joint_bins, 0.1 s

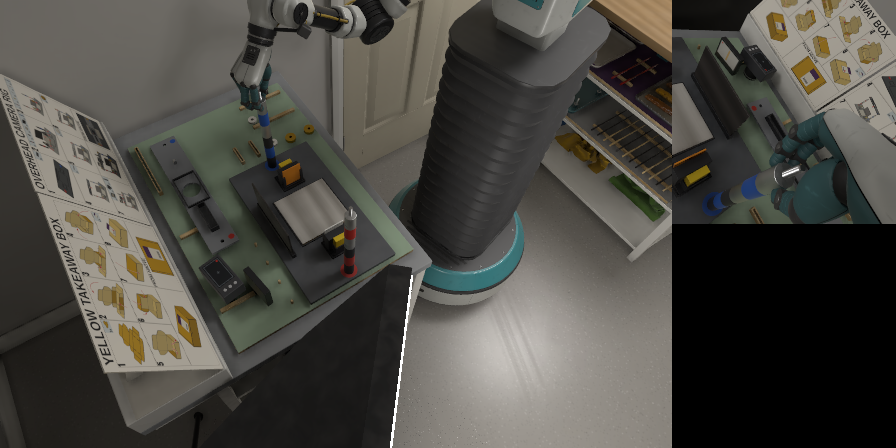R joints 36 25 90 35 -90 -12, 576 -354 1070, 0 1 -100, 96 27 0, 14, tips 9 33 123, 25 62 124, 5 62 124, -10 42 56, -22 42 51. Torso joints 447. Base. Camera 1094 392 1948, -38 -37 -85, -69 73 -1

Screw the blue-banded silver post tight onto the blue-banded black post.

128 128 128 128 128 128 0 120 112 137 130 135 131 128 135 132 128 128 128 128 128 128 128 128 128 128
